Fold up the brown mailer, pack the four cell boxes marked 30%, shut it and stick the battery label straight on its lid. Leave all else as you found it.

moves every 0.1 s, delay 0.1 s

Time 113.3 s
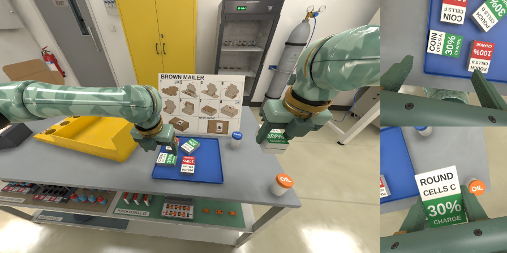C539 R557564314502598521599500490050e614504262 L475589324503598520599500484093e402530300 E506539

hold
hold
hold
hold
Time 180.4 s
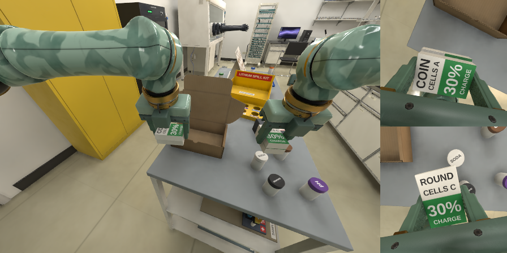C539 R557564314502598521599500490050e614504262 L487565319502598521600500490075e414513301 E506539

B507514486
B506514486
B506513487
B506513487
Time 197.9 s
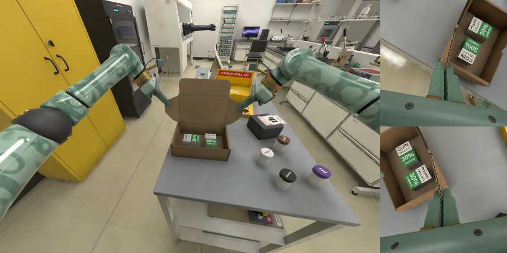C539 R552569366449583523541500591003e602537286 L477571374555583512522499402002e415548307 E506539

R497500493500519500500 L502500493500481500500
R496499493500519500500 L502500493500481500500
R495499494499518500500e506486493 L503500494499481501500
R495499494499518499500e503485495 L503500494499481501500
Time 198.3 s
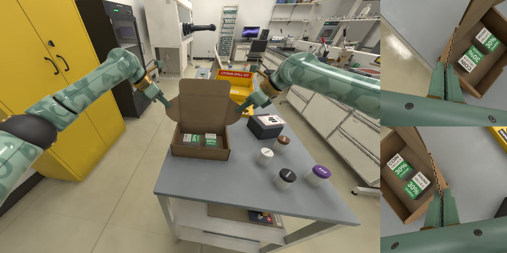C539 R550569364457582537565500576003e609535281 L478571371550582527548500412002e407550304 E506539

R494499494499518499500 L504501494499481500500
R494499495500518500500 L504501494499482500500
R494500495500518500500 L505501494499482501500
R493500496499518500500 L506501495499481501500
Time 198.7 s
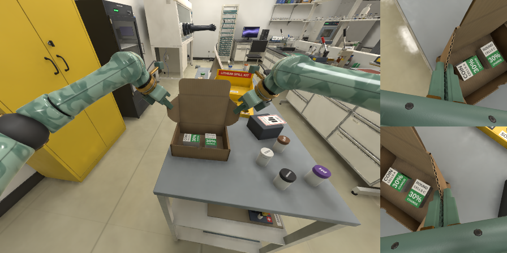C539 R548569362470583547584500555003e609529280 L479571369540582540571500430002e405548303 E506539

R493499496499518500500 L506501495499482501500
R492499497499518500500 L506501496499482500500
R492499497499518500500 L506501496499482500500
R492500498499518500500 L507501497499482501500
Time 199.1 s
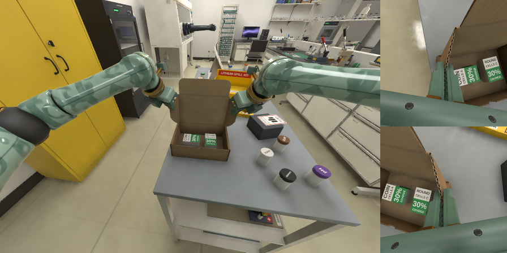C539 R545569360484583554596500529003e606523281 L482571367527583550588500453002e407544304 E506539

R492500498500518500500 L507501497499482501500
R492500499500518500500 L508501497499482500500
R492500500500517500500e476485508 L508501498499482500500
R492500500499517500500 L508501499499482500500
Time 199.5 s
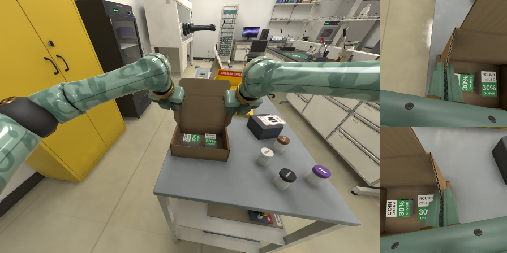C539 R542569360500583556600500500003e598518284 L485571366512583555598500479002e413540307 E506539

R492500499501516500500 L507502498500483500500
R494503494507510499500 L504505493507490499500
R496506488513503499500 L500508488513497499500
R497508484516499499500 L498510486516500498500
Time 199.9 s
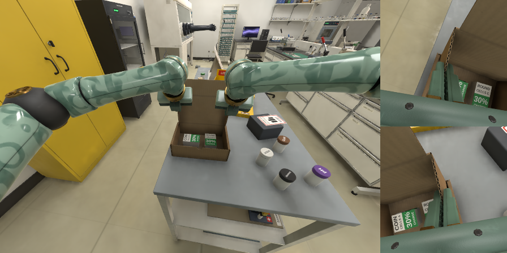C539 R540570359513580559597500477003e589513286 L487572365499580560600500503002e420536308 E506539

R498510484516499498500 L499511486517500498500
R498511486516500499500 L499512487517500499500
R497512487516500499500 L499513488516500499500
R497512487515499499500 L498514489516501499500
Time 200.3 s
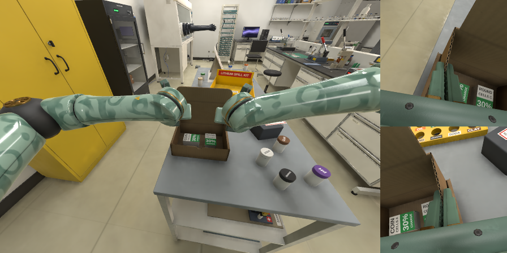C539 R539574353516561578597503478003e592514286 L487576359501561579600496502002e415542307 E506539

R498513488515499499500e501527509 L499515490516501499500
R498514490516500499500e503538511 L499515491516500498500
R498513491515499500506e502540509 L500514492515500499500
R500508494509495498500e510528501 L498509495509503502500
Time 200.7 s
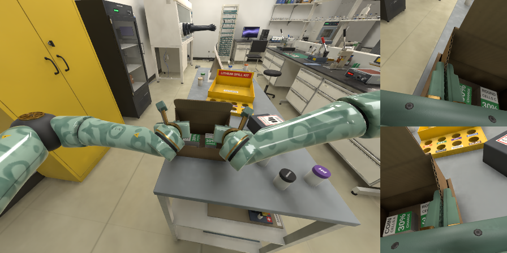C539 R538580348517538591598505479003e591525290 L486582354503539592600493500002e413551306 E506539

R502502497502492496500e518516494 L497504498503507505500
R503499498499491495500e519509491 L496501499501508507500
R503499498499492495500e518507491 L497501499500507507500
L498501500500504504500
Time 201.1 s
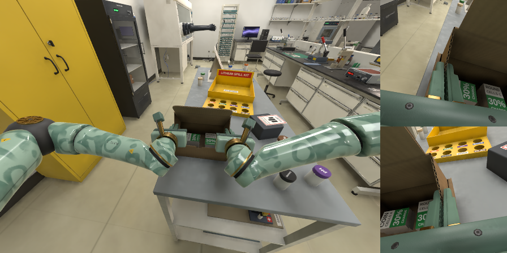C539 R539582347511531595599500488003e597533289 L485584352509530595600498491002e409552305 E506539

R500499498500498500506
L499501500499500501500
hold
hold
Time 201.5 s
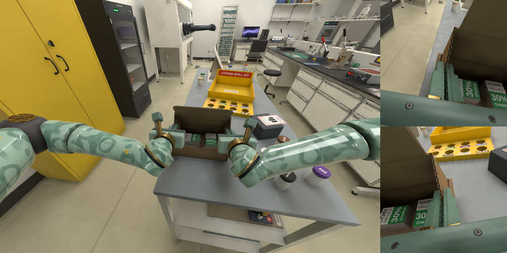C539 R540582347509531595600498491003e599534288 L485584352512530594599501487002e408550304 E506539

hold
L500501500500499501518
hold
R500500499
hold
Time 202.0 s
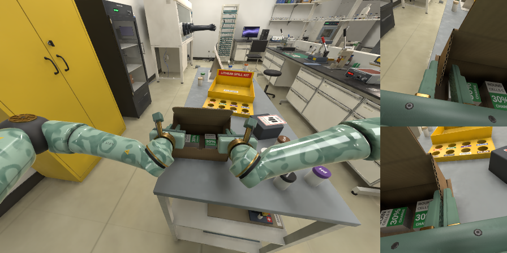C539 R540582346508531595600498493003e599534287 L485584352512530595599502487020e408550304 E506539

L498497492
L497492478
L494490475e493500497
L490492485500500500500
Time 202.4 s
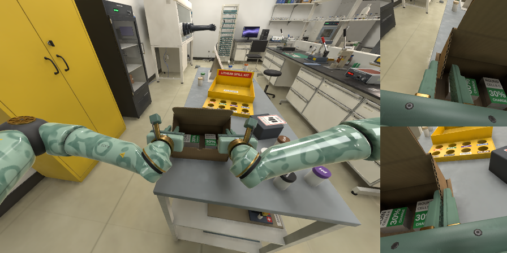C539 R540582347508531595600498493003e600534287 L484582346511531594599502487020e407551304 E506539

L484492497499502502500
L477489504497505505500
L477485506495508507504
L483483506494510510500
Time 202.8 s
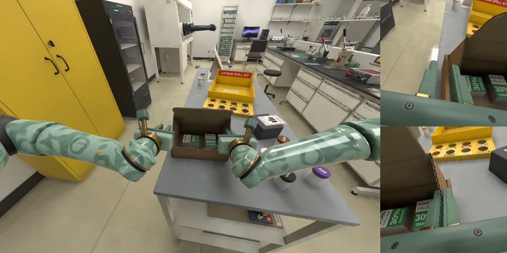C539 R540582347508531595600498493003e600534288 L476578346515534593598507482020e398546299 E506539

L488483506493512512503e478470481
L489482506493513512500e481472480
L489482506493512512500
L490482506493512512500
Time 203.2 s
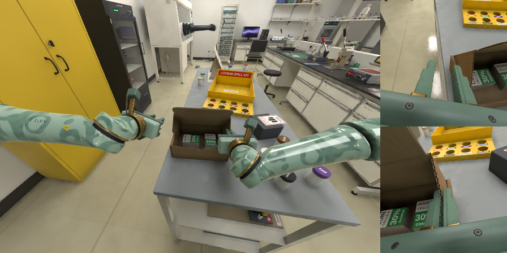C539 R540582347508531595600498493003e600534287 L470570349524547585591521463026e387534290 E506539

L493482506493513512505
L498483507493513513500
L503484508493513513504
L510484509493513512500
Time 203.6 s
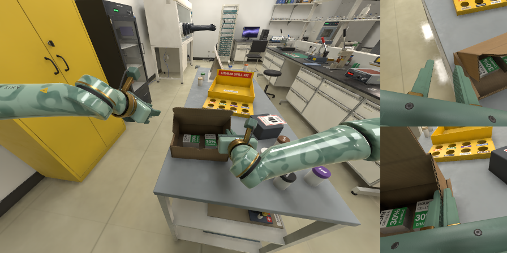C539 R540582347508531595600498493003e600534288 L468563352529560574577531444036e384526285 E506539

L514484510493513512504
L515485510493513513500
L515485509493513513504
L515484509493513512500
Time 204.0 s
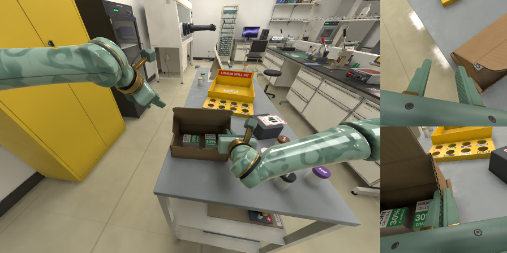C539 R540582347508531595600498493003e600534287 L473556357530574561558537427044e391517289 E506539

L514485509493512512503
L514484510493513512500
L516485508494513512504
L520488506494512512500
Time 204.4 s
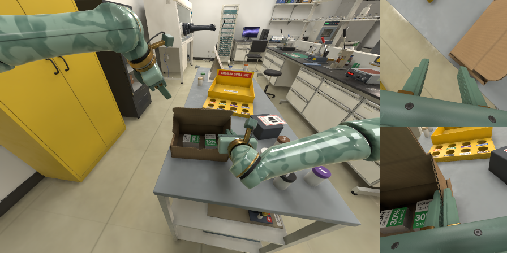C539 R540582347508531595600498493003e600534287 L479549361526585547535537414051e404511295 E506539

L528493501494512512500
L538499494494512512500
L546504490494512512504e554492508
L550506488493512512500
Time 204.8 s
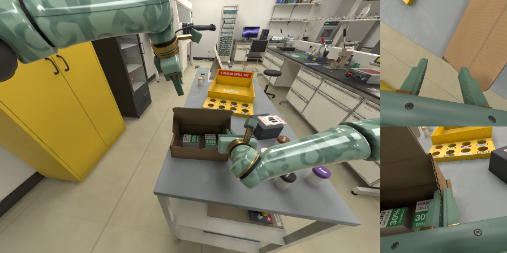C539 R540582347508531595600498493003e600534287 L494547361517593534511532406055e423507301 E506539

L551506487493512512500
L551506487494512512500
L538511486495510509500
L516519484
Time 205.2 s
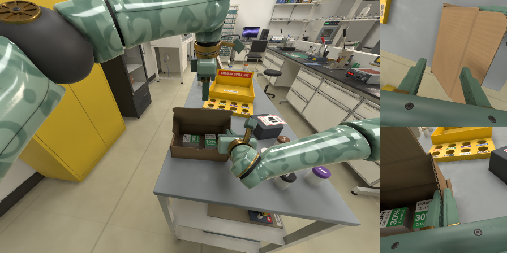C539 R540582347508531595600498493003e599534287 L515550355504598521488522403054e452507302 E506539

L500521484
L495517485
L498514487e488498501
L499514490
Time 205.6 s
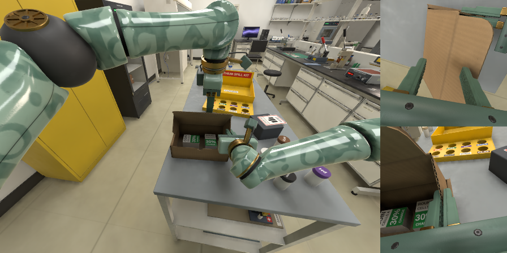C539 R540582346508531595600498493003e600534287 L517559349503598521486521403054e452509303 E506539

L499515493500500500503
L498516496500500500503
L499516498
L499515500
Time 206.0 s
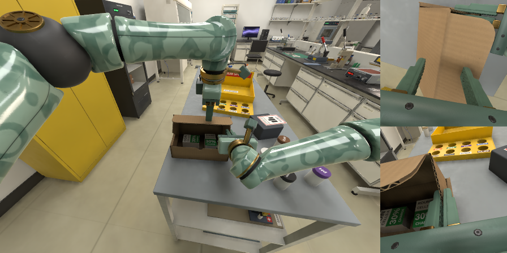C539 R540582346508531595600498493003e600534287 L517564346504598520486521403057e449509303 E506539

L499514502
L500514503
L500512505
L500511506
